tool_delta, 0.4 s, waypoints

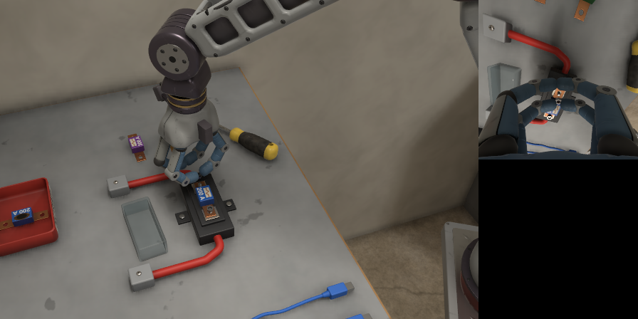R -79 656 638, -1 100 0, 77 1 64, 0, tips 18 -8 130, 18 5 130, -18 10 130, -18 -11 130. Base. Camera 715, 0 70 71, 100 0 0

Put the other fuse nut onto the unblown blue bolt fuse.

R498501508500500500500t500502499i500497499m500497499r500502499 B500500500
